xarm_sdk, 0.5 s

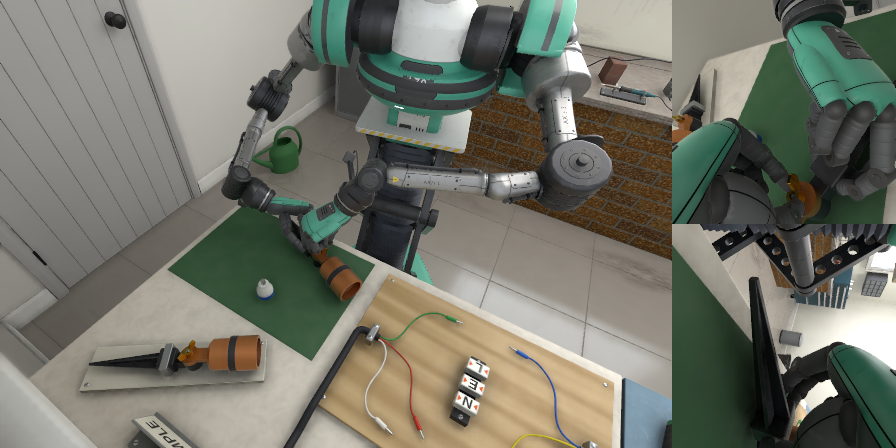R 362 -152 845, 48 63 -61, -79 61 0, 27, tips 15 24 124, 24 66 125, 7 66 125, -10 43 56, -22 42 51. L 391 -117 882, 1 2 -100, -53 85 1, 2, tips 17 -34 124, 16 -58 125, 6 -44 72, -10 -40 63, -21 -39 57. Base. Camera 857 70 1481, -66 -21 -72, -33 94 3
right.set_servo_cartesian([361.8, -151.5, 845.0, -179.9, 52.6, -127.3])
right.set_gripper_position(243)
right.move_thumb(15.4, 23.9, 124.1)
right.move_index(24.4, 66.3, 124.8)
right.move_middle(7.3, 66.4, 124.6)
right.move_ring(-10.3, 42.8, 55.9)
right.move_little(-22.1, 42.0, 51.1)
left.set_servo_cartesian([390.9, -116.9, 881.9, 179.2, 1.2, -147.7])
left.set_gripper_position(15)
left.move_thumb(16.6, -34.4, 123.5)
left.move_index(15.7, -58.4, 125.4)
left.move_middle(6.3, -43.9, 71.7)
left.move_ring(-10.2, -40.0, 63.5)
left.move_little(-21.0, -39.1, 56.9)
base.move(0.0, 0.0, 0.0)

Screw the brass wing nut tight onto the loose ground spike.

right.set_servo_cartesian([361.0, -152.3, 840.4, -180.2, 52.1, -127.6])
right.set_gripper_position(111)
right.move_thumb(23.3, 66.0, 105.0)
right.move_index(21.1, 46.9, 117.8)
right.move_middle(5.3, 46.5, 115.6)
right.move_ring(-10.4, 43.0, 55.5)
right.move_little(-21.7, 42.0, 51.3)
left.set_servo_cartesian([392.2, -117.7, 883.7, 179.4, 0.4, -196.9])
left.set_gripper_position(0)
left.move_thumb(16.0, -43.0, 120.8)
left.move_index(17.7, -45.4, 120.9)
left.move_middle(6.3, -44.0, 67.0)
left.move_ring(-10.0, -40.9, 58.3)
left.move_little(-20.8, -39.7, 52.9)
